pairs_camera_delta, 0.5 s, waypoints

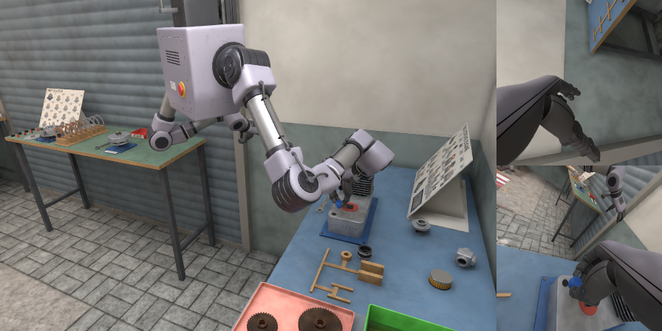R 305 119 1079, 4 89 45, -58 -34 74, 16, tips 15 29 124, 22 61 125, 5 59 126, -12 43 56, -28 40 51. L 32 -126 1555, -7 40 92, -96 23 -17, 96, tips 15 12 123, 26 -105 124, 5 -106 125, -16 -106 122, -40 -102 103. Base. Camera 707, -6 -91 -42

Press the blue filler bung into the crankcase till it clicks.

R: position x=-12 y=+11 z=+15 rotation rx=-0.3 ry=-2.9 rz=-1.1 grip=-15 thumb thumb_x=+1 thumb_y=+20 thumb_z=-6 index index_x=-1 index_y=-8 index_z=-2 middle middle_x=+0 middle_y=-12 middle_z=-5 ring ring_x=+0 ring_y=-1 ring_z=+0 little little_x=+0 little_y=+0 little_z=+0 | L: position x=+0 y=+0 z=+0 | base forward=+0 left=+0 turn_left=+0.0
